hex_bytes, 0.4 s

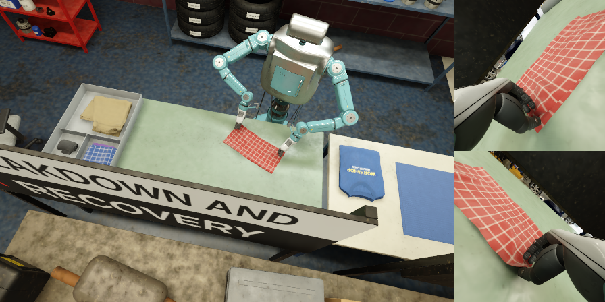R 165 1564 1015, -2 100 -4, -45 -5 -89, 19, tips 15 29 124, 21 63 125, 4 64 125. L 444 1563 817, -3 100 -3, 70 5 72, 19, tips 15 -30 124, 21 -63 126, 4 -64 125. Base. Camera 1585, 4 89 46, 100 -5 0

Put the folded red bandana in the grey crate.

7FC7BA7FE8287FC801B177FF7BB8088008487FF80083B7FF7FE84A8047EA80A7FFB307FF8347FE7FF7B88007FF7B9801800800800
